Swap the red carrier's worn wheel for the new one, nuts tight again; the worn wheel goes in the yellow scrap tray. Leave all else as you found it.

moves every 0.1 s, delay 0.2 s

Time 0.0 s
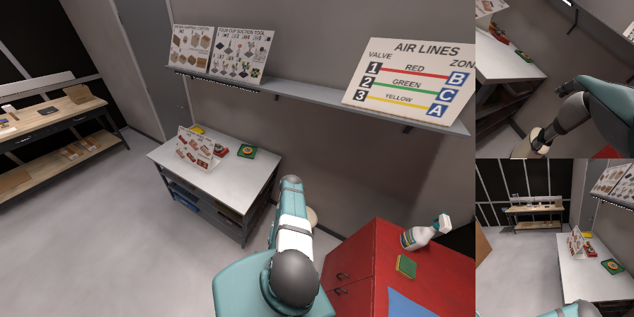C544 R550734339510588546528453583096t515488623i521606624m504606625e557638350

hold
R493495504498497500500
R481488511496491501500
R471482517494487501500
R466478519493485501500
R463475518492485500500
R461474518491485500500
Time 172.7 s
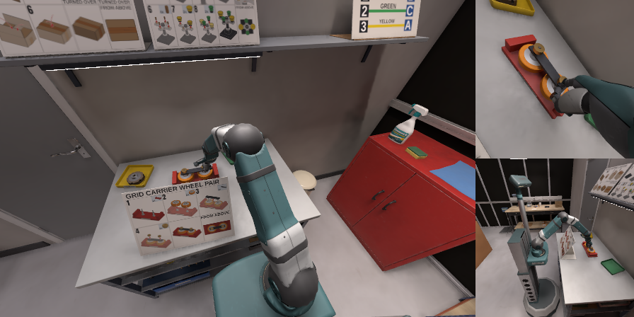C544 R460672395514596475454529584000t532578595i528607622m505540564e504561324

R503501524500503500500i500501500
R514500516500504500500
R520499508501504500500
R522500497501503500500
R521500490500503500500i497494502
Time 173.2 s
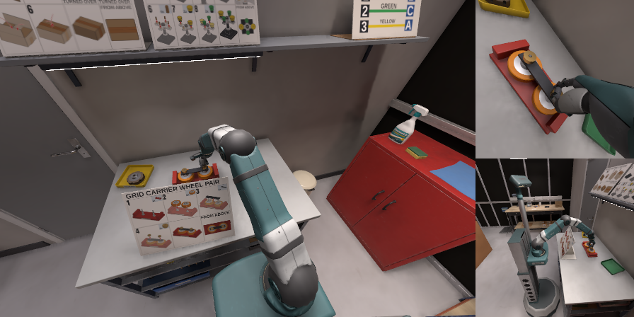C544 R457673405514595473455530584000t532578595i531613620m505540564e502568330

R516500494
R510500502500502500500i500492503
R505500505i501497501
Ri501500500
hold
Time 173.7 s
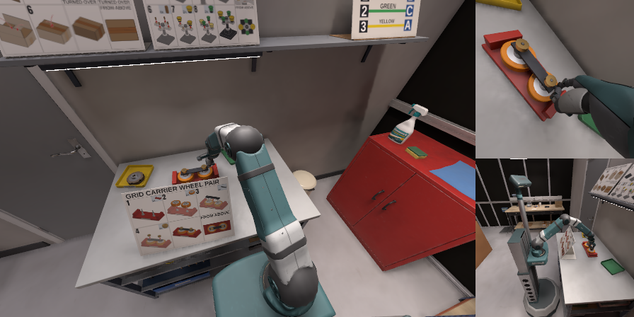C544 R465673405513596474459529586000t532578595i528609621m505540564e505565329

hold
R499484500501498500500i500501500
R498470501502496499500
R494474501504491498500
R491487503506486498500
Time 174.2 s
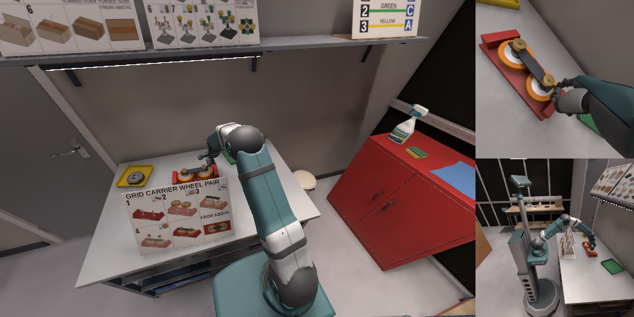C544 R465670405513596474458529586000t532578595i529610621m505540564e506564328

R489496505507484497500
R488500504508484497500
R488502503508484497500
R487504504508484497500
R487505505509484497500
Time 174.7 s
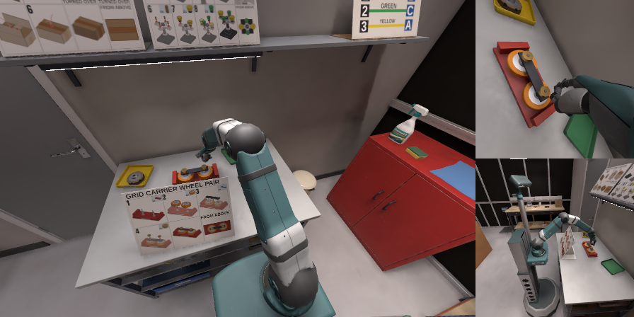C544 R461663408522597489439522576000t532578595i529610621m505540564e505561326

R487505505509485497500
R487504504509485496500
R486504504509485496500
R486504504509485496500
R486503504509486496500
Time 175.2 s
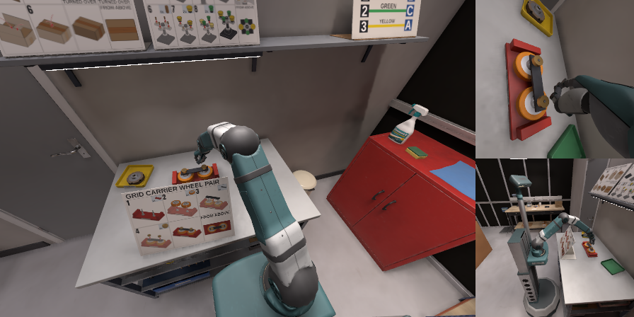C544 R454665411528595513420516558000t532578595i529610621m505540564e502563326

R491502503506491498500
hold
hold
hold
hold
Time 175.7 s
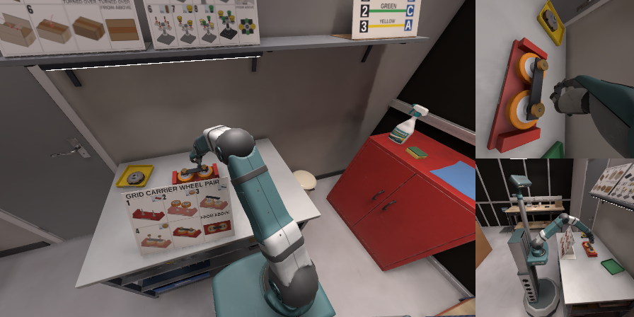C544 R449666414529591529411514543000t532578595i529610621m505540564e500565326

hold
Rt500494508i498499501m500500501
Rt497473523i493498502m500501503
Rt490439531i489497502m501502507
Rt487426522i490496502m501501506
Rt486435507i493496501m500503507
Rt491461496m500502505
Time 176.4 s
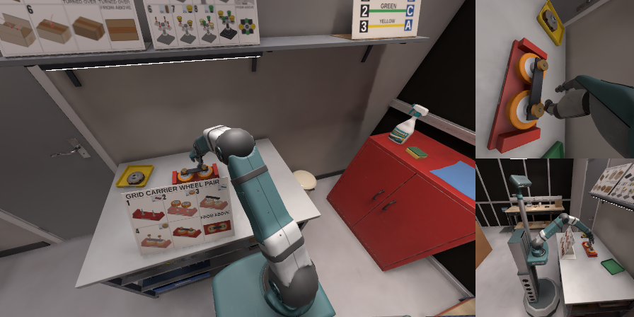C544 R449666414529591529411514544020t527540623i520608623m506541568e500565326

Rt495482496
hold
R500502500t499508501i500495502
R500512500t500516501i500489501
R500522500i500489501
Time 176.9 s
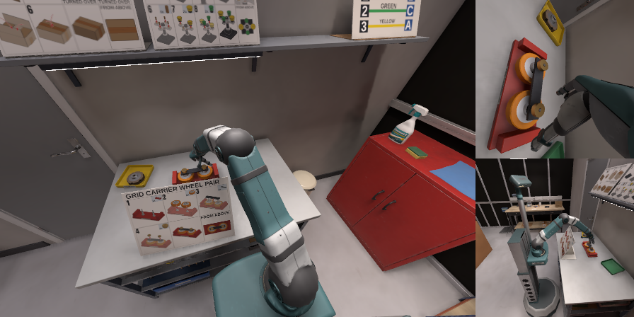C544 R449666414529591529411514544071t515488623i515605624m506543574e500565326

R501523500t500511500i500488500
R501518500t500512500i500488500
R500510499t500513500i500488500
Rt500506500i500488500
R500500500t500503500i500495500
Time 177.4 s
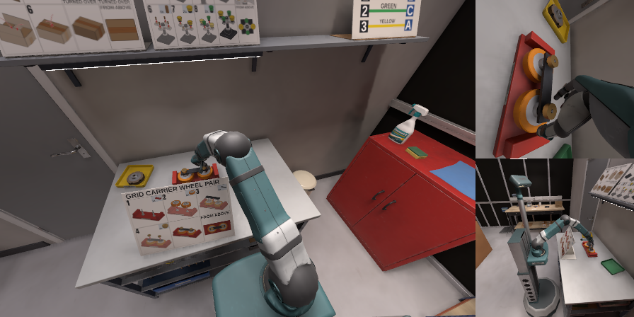C544 R449676414529591529411514544040t516510625i515586625m506543574e498569329

Rt500502500i500496500
Ri500497500m500500499
Rt500507499i500492499m500500497
Rt500511498i501488498
Rt501515497i502484497m500500497
Rt501514498i502486498m500500497
